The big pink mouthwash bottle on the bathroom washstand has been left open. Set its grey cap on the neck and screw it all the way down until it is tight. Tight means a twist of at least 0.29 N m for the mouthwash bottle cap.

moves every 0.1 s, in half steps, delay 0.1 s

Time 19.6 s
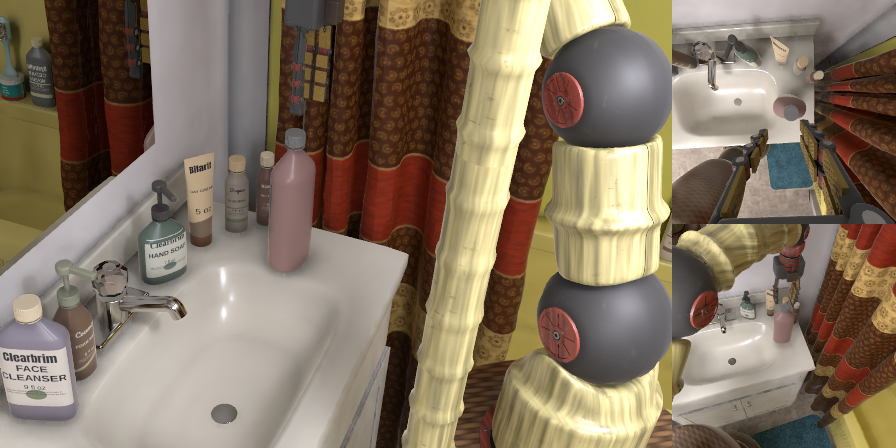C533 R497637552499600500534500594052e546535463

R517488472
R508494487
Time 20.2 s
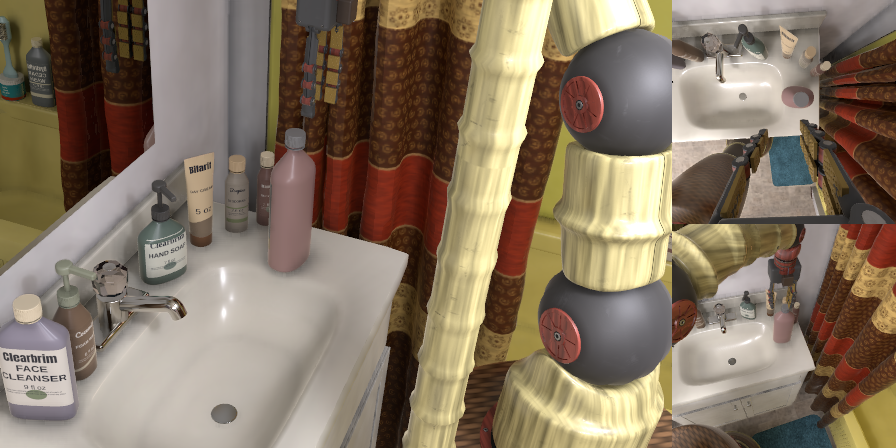C533 R500635546499600499534501594052e549532458

hold
hold
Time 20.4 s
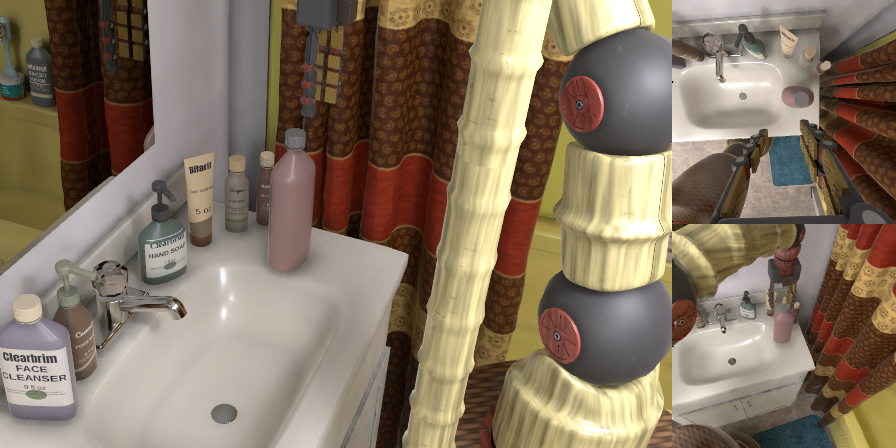C533 R501635546499600499534501594052e549531458

hold
hold
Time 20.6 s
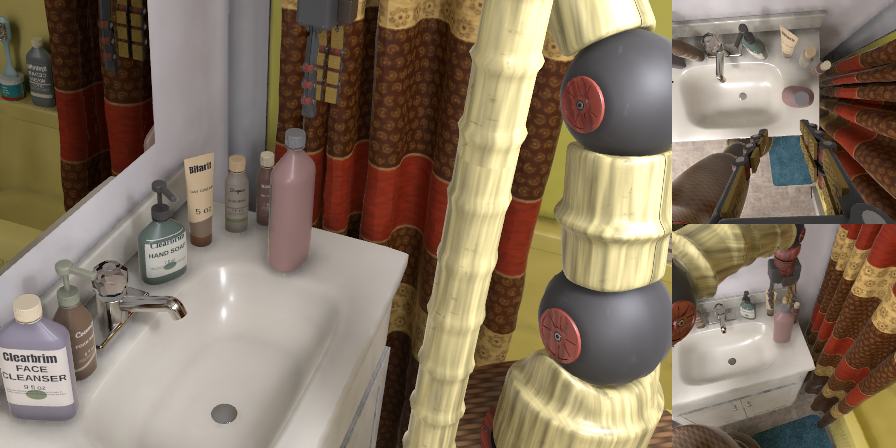C533 R501635545499600499534501594052e549531458

hold
hold
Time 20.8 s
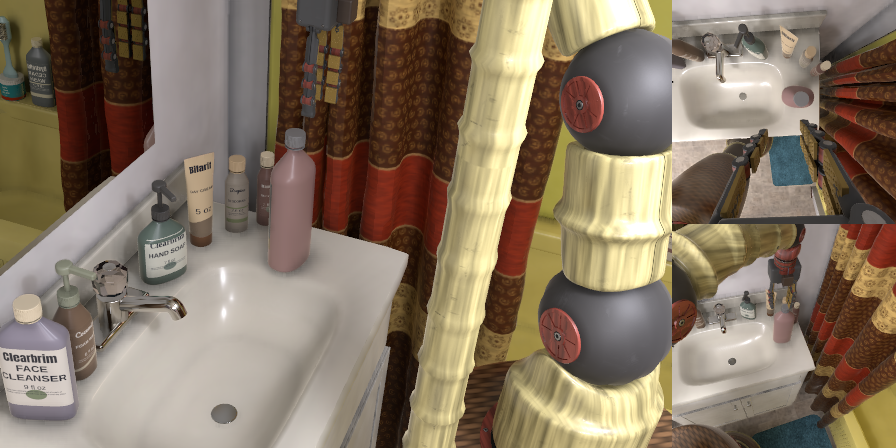C533 R501635546499600499534501594052e549532458

hold
hold
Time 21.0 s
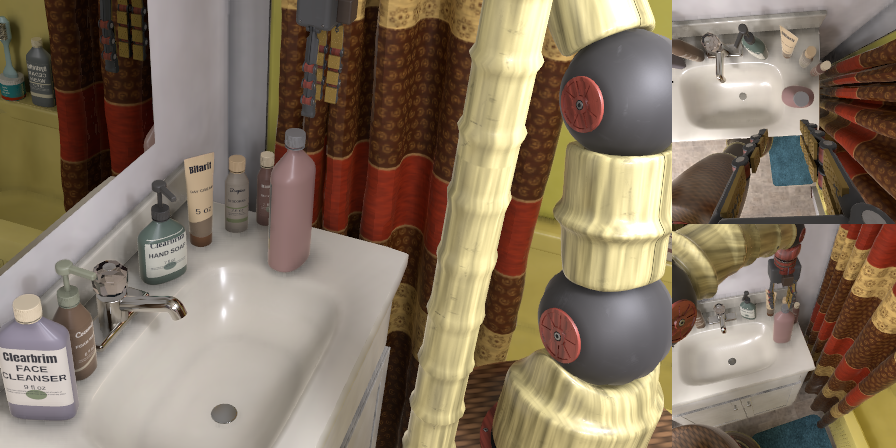C533 R501635546499600499534501594052e549531458

hold
hold
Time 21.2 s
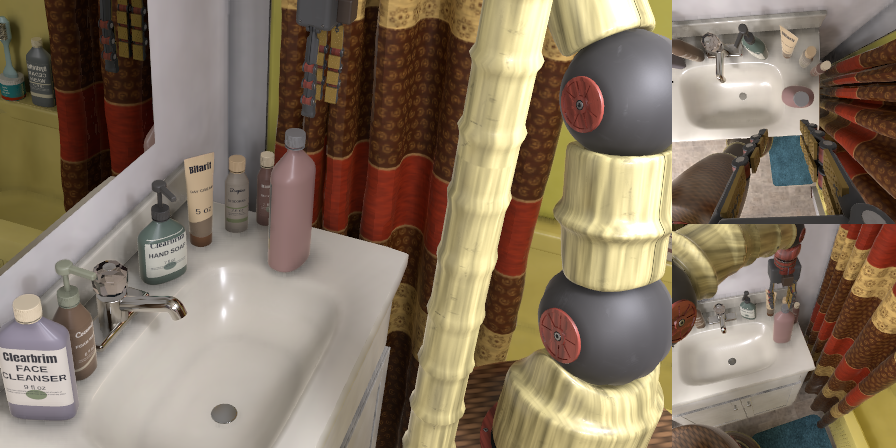C533 R501635546499600499534501594052e549531458

done
